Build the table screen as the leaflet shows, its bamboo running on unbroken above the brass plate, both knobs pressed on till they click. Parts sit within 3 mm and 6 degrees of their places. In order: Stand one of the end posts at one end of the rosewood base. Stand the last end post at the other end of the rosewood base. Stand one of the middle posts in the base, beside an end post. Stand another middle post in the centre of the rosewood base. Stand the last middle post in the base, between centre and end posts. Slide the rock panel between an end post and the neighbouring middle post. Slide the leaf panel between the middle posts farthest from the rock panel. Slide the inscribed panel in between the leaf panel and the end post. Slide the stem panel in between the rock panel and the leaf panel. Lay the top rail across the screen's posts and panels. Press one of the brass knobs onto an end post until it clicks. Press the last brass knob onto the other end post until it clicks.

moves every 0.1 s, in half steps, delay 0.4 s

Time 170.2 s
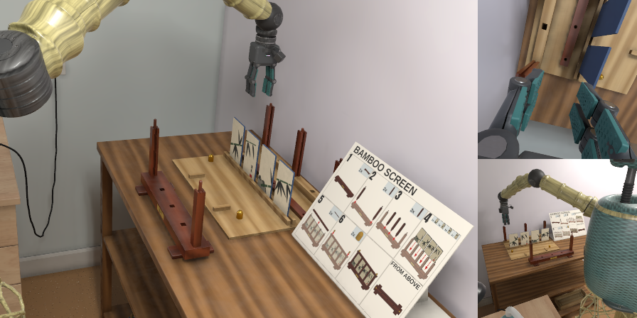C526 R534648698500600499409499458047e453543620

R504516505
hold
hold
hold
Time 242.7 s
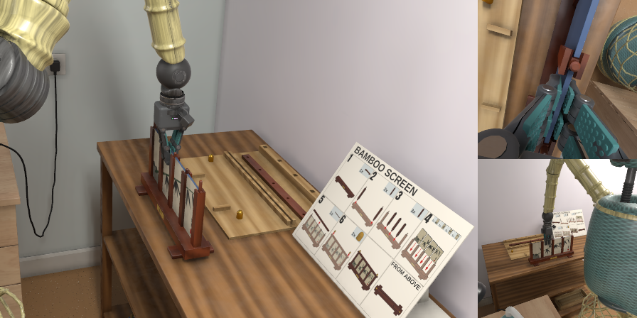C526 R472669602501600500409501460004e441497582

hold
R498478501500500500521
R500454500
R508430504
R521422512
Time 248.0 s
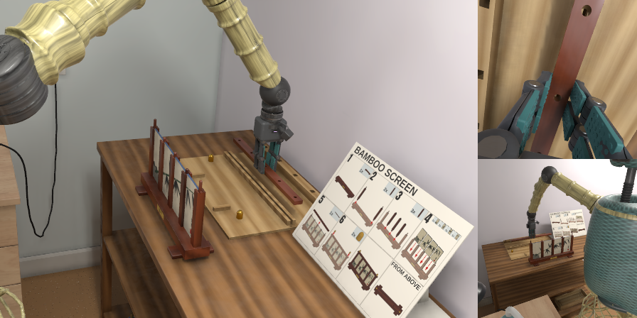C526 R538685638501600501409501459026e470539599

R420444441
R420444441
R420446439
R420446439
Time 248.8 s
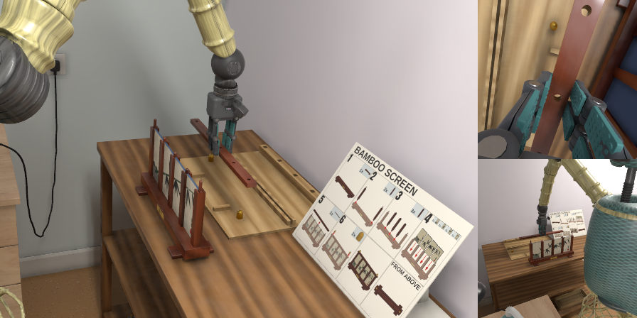C526 R503662611501600501409501459026e450502584

R434470449e453460461
R452492464e478480478
R469512479e502498495
R487514492e509504501
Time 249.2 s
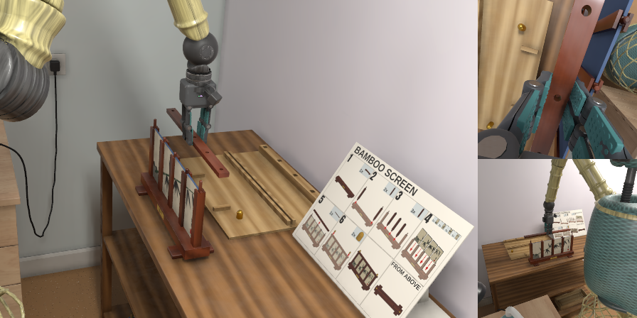C526 R486650598501600501408501460026e438488572

R497506499e505502502
Re501502502
R497498499
hold
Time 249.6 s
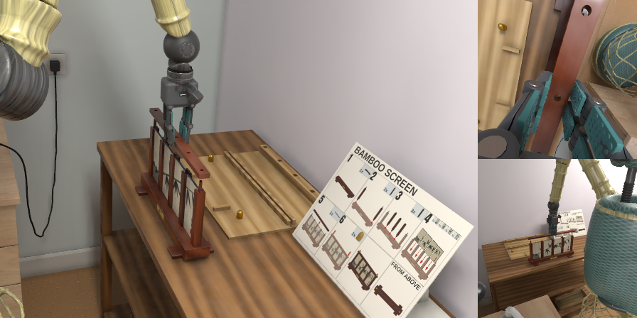C526 R476649591501600500408501460026e432482566

hold
R500502500
R500506500
R500508500
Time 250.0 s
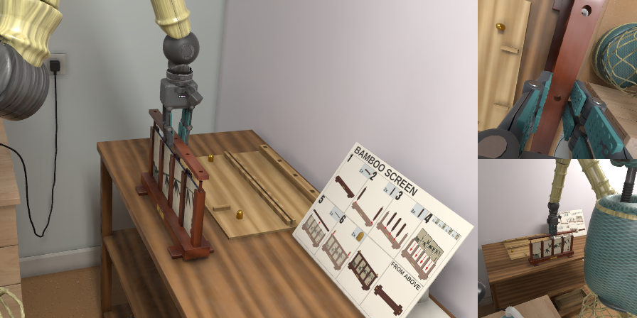C526 R476650591501600500408501460026e433483567

R500510500
R498510501
R498508501
R500508500
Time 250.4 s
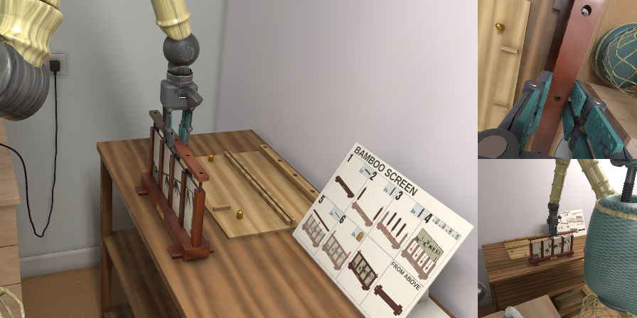C526 R476651591501600500408501460026e434483567

R500510500
R500510500
R500510500
R497510499
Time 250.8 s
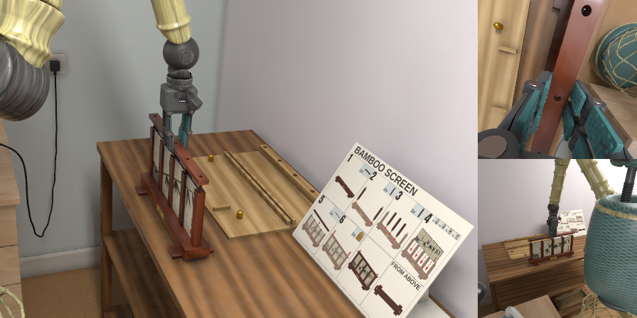C526 R476653591500600500408501460026e435484568

R497508499
R498508501
R500510500
R500510500
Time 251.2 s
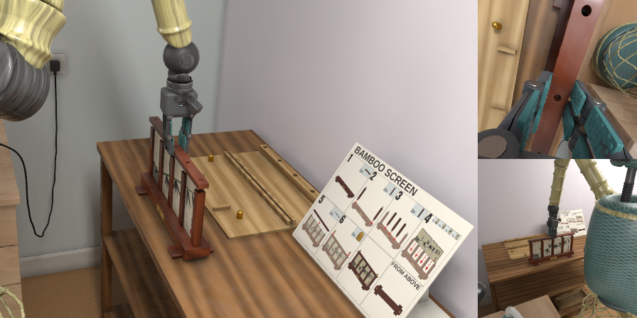C526 R477656591500600500408501460026e438486570

R498510501
R498506501
hold
hold
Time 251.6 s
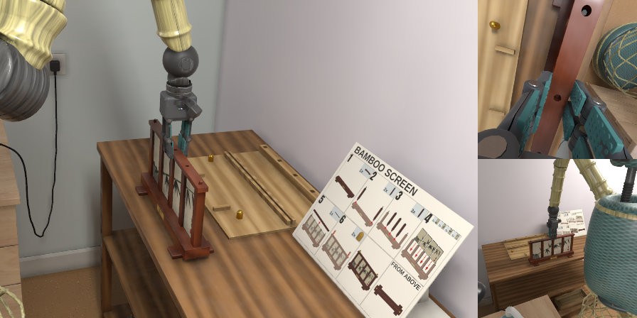C526 R477658591501600500408501460026e440487571

R500502500
hold
R500498500
hold
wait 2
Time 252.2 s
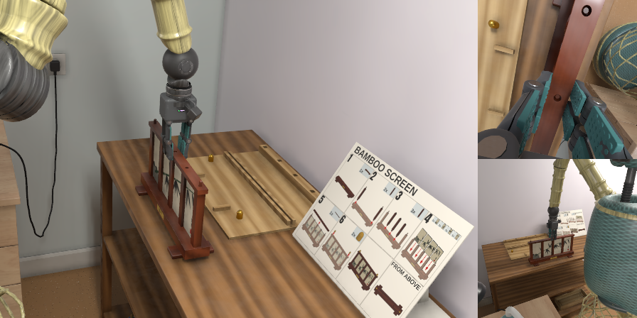C526 R477659591500600500409501460026e441488571

hold
hold
R500500500500500500514
hold
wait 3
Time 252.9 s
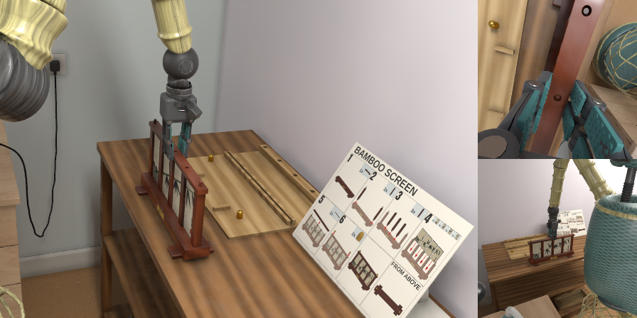C526 R477659591501600500408501460026e441488571

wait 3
R497498499
hold
hold
R500494500500500500508
R500476500
R506460500
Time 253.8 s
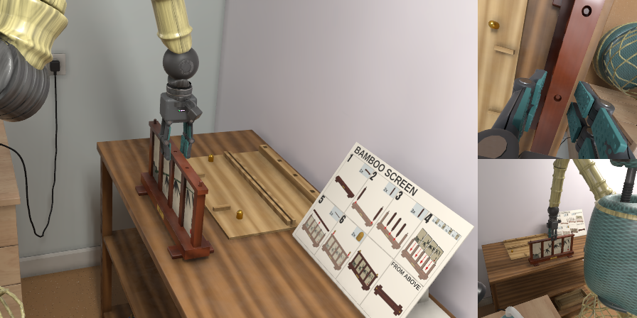C526 R477659591500600500408501460040e441488571

R535460505
R570472507
R591502511
R595528512
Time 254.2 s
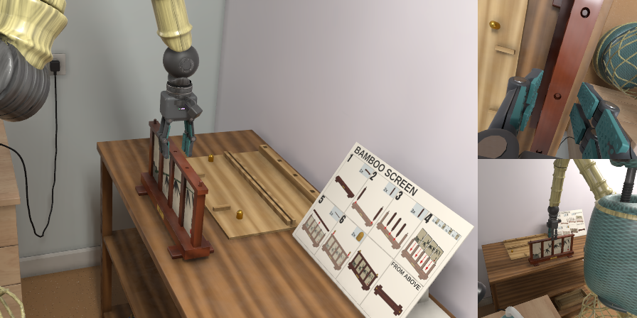C526 R477657591500600500408500460048e439487570

R592542510
R588548510
R581556508
R575566508501498497500
